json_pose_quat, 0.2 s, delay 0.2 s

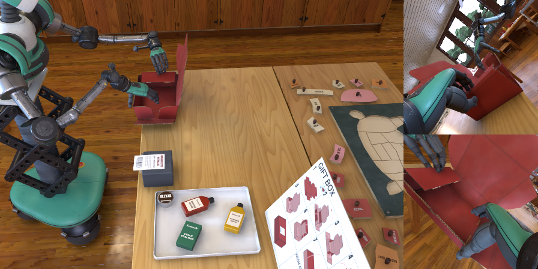R 528 -89 874, 6 12 -99, 96 27 9, 96, tips 15 -12 123, 21 104 125, 4 106 125, -12 107 121, -28 105 102. L 598 139 880, 27 -64 -72, 5 76 -65, 24, tips 15 -32 123, 21 -72 126, 4 -70 125, -12 -63 122, -28 -65 110. Base. Camera 715 -1466 1892, 4 75 -66, 100 -6 -1
{"right": {"position": [0.528, -0.089, 0.874], "rotation": [0.014, -0.602, -0.796, -0.066], "gripper": 0.096, "thumb": [0.015, -0.012, 0.123], "index": [0.021, 0.104, 0.125], "middle": [0.004, 0.106, 0.125], "ring": [-0.012, 0.107, 0.121], "little": [-0.028, 0.105, 0.102]}, "left": {"position": [0.598, 0.139, 0.880], "rotation": [0.134, -0.023, 0.928, -0.347], "gripper": 0.024, "thumb": [0.015, -0.032, 0.123], "index": [0.021, -0.072, 0.126], "middle": [0.004, -0.070, 0.125], "ring": [-0.012, -0.063, 0.122], "little": [-0.028, -0.065, 0.110]}, "base": [0.000, 0.000, 0.000]}

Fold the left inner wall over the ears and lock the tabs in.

{"right": {"position": [0.529, -0.093, 0.882], "rotation": [-0.038, -0.609, -0.786, -0.100], "gripper": 0.095, "index": [0.021, 0.106, 0.124], "middle": [0.004, 0.107, 0.125], "ring": [-0.012, 0.107, 0.122]}, "left": {"position": [0.598, 0.139, 0.872], "rotation": [0.131, -0.024, 0.931, -0.340], "gripper": 0.009, "index": [0.021, -0.063, 0.124], "middle": [0.004, -0.067, 0.125], "little": [-0.028, -0.066, 0.110]}}
